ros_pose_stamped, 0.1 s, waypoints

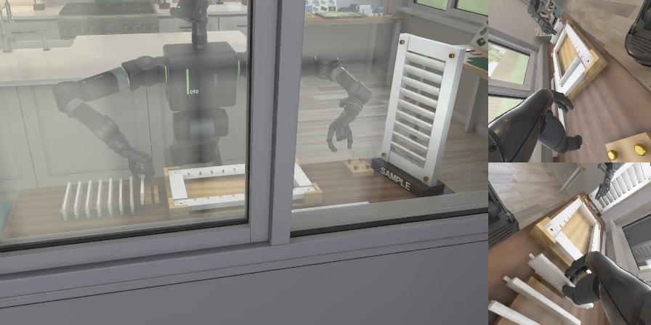R 453 -300 859, 21 -1 -98, 5 100 0, 5, tips 15 38 124, 23 58 125, 6 57 126, -10 40 61, -21 40 55. L 463 458 907, 42 5 -91, -12 99 0, 53, tips 15 -13 124, 24 -81 126, 6 -81 125, -10 -40 66, -22 -39 59. Base. Camera 1936 -357 1653, -86 25 -45, 27 96 1
right_pose: {position: {x: 0.4529, y: -0.2998, z: 0.8595}, orientation: {x: 0.026, y: 0.994, z: -0.003, w: 0.103}}
right_gripper: {position: 0.0049}
right_thumb: {thumb_x: 0.0149, thumb_y: 0.0376, thumb_z: 0.1243}
right_index: {index_x: 0.0232, index_y: 0.0578, index_z: 0.1252}
right_middle: {middle_x: 0.0058, middle_y: 0.0572, middle_z: 0.1256}
right_ring: {ring_x: -0.0096, ring_y: 0.0401, ring_z: 0.0607}
right_little: {little_x: -0.0209, little_y: 0.0399, little_z: 0.0545}
left_pose: {position: {x: 0.4625, y: 0.4578, z: 0.9067}, orientation: {x: -0.060, y: 0.975, z: 0.012, w: 0.214}}
left_gripper: {position: 0.0531}
left_thumb: {thumb_x: 0.0148, thumb_y: -0.0128, thumb_z: 0.1242}
left_index: {index_x: 0.0237, index_y: -0.0805, index_z: 0.1255}
left_middle: {middle_x: 0.0062, middle_y: -0.0814, middle_z: 0.1252}
left_ring: {ring_x: -0.0098, ring_y: -0.0400, ring_z: 0.0664}
left_little: {little_x: -0.0216, little_y: -0.0392, little_z: 0.0591}
base: {forward: 0.0000, left: 0.0000, turn_left: 0.000}

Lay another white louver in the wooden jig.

right_pose: {position: {x: 0.4541, y: -0.2730, z: 0.8859}, orientation: {x: 0.026, y: 0.994, z: -0.003, w: 0.103}}
right_gripper: {position: 0.0000}
right_thumb: {thumb_x: 0.0169, thumb_y: 0.0548, thumb_z: 0.1177}
right_index: {index_x: 0.0222, index_y: 0.0507, index_z: 0.1227}
right_middle: {middle_x: 0.0054, middle_y: 0.0476, middle_z: 0.1214}
right_ring: {ring_x: -0.0096, ring_y: 0.0402, ring_z: 0.0585}
right_little: {little_x: -0.0208, little_y: 0.0400, little_z: 0.0530}
left_pose: {position: {x: 0.4625, y: 0.4580, z: 0.9066}, orientation: {x: -0.060, y: 0.975, z: 0.012, w: 0.214}}
left_gripper: {position: 0.0528}
left_thumb: {thumb_x: 0.0146, thumb_y: -0.0131, thumb_z: 0.1242}
left_index: {index_x: 0.0237, index_y: -0.0804, index_z: 0.1255}
left_middle: {middle_x: 0.0062, middle_y: -0.0812, middle_z: 0.1257}
left_ring: {ring_x: -0.0099, ring_y: -0.0394, ring_z: 0.0658}
left_little: {little_x: -0.0211, little_y: -0.0394, little_z: 0.0587}
base: {forward: 0.0000, left: -0.0002, turn_left: 0.000}
